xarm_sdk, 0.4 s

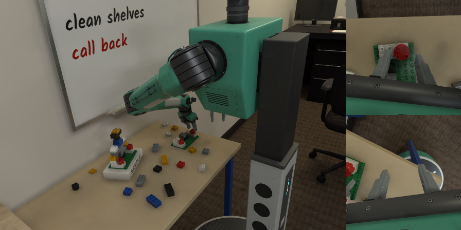R 315 -342 106, 1 -1 -100, -76 -64 0, 54. L 426 -237 67, -6 -32 -95, -98 18 0, 44. Base. Camera -375 888 817, 58 -69 -43, -79 -62 -6
right.set_servo_cartesian([314.8, -342.3, 106.1, 179.9, -0.6, -49.9])
right.set_gripper_position(414)
left.set_servo_cartesian([425.8, -237.3, 66.7, -179.8, -19.0, -100.3])
left.set_gripper_position(336)
base.move(0.0, 0.0, 0.0)

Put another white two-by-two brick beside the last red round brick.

right.set_servo_cartesian([401.5, -345.9, 94.2, 180.4, -4.0, -42.0])
left.set_servo_cartesian([404.4, -150.4, 94.8, -179.8, -14.8, -91.5])
base.move(-0.1, 0.0, 0.0)
